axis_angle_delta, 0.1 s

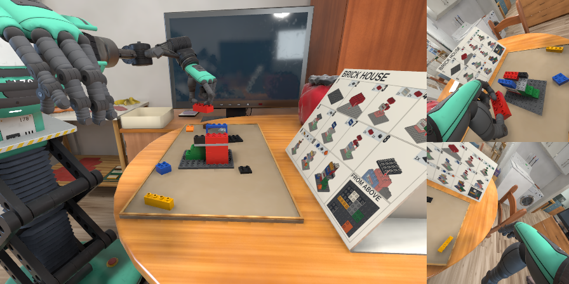R 498 -117 239, 0 0 -100, 100 -1 0, 96, tips 15 -12 123, 21 106 124, 4 107 126, -13 107 122, -28 104 102. L 445 329 159, 2 -1 -100, -95 30 -2, 20, tips 16 -23 106, 17 -70 108, 7 -45 62, -10 -42 56, -22 -42 51. Base. Camera 778 -288 287, -40 85 -34, 91 42 -3

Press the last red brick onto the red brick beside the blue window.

right position: 0.0 0.0 0.0; thumb: 0.0 0.0 0.0; middle: 0.0 0.0 0.0; ring: 0.0 0.0 0.0
left position: 3.5 -3.8 0.0; rotation: 0.03 -0.03 1.00 16.0; gripper: 0.4; thumb: 0.1 -0.5 -0.2; index: 0.1 0.5 -0.2; middle: 0.0 0.1 0.1; ring: 0.0 0.0 0.0; little: 0.0 0.0 0.0
base: 0.0 0.0 0.0
